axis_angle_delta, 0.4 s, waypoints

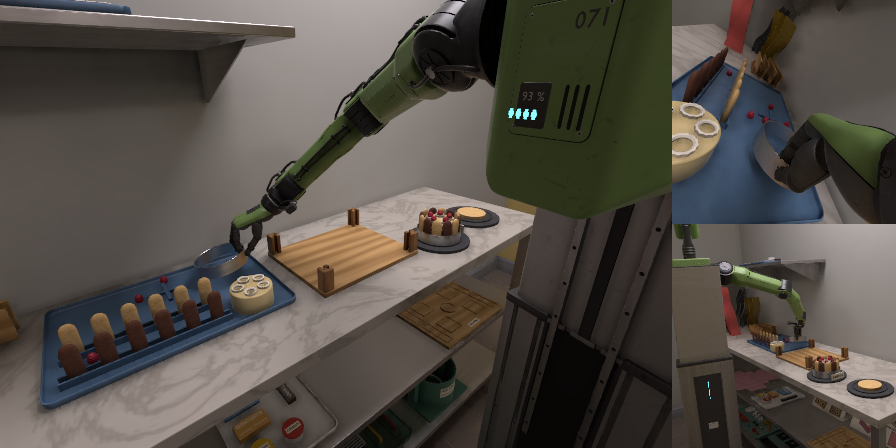R 302 -663 892, 19 -5 -98, 95 -24 20, 0, tips 16 41 123, 20 54 126, 4 52 125, -12 58 121. Base. Camera 440 201 1323, -40 -83 -39, -89 45 -3

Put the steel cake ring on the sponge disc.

position: -0.1 0.1 4.5; rotation: -0.60 -0.58 0.55 0.8; thumb: 0.4 3.0 -1.6; index: -0.1 -2.3 -1.1; middle: 0.1 -1.0 -0.6; ring: 0.0 0.0 -0.1
base: 0.0 0.0 0.0
